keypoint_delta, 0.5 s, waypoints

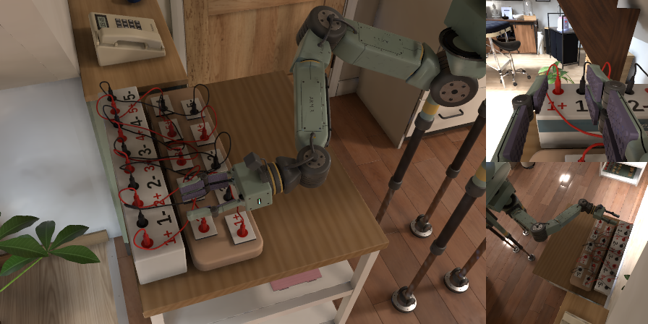R -68 747 555, -95 12 -29, -30 -2 96, 45. Base. Camera 920, 3 75 66, 100 -4 0

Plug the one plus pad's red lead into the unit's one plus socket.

R582410548482531546508529551 B500500500
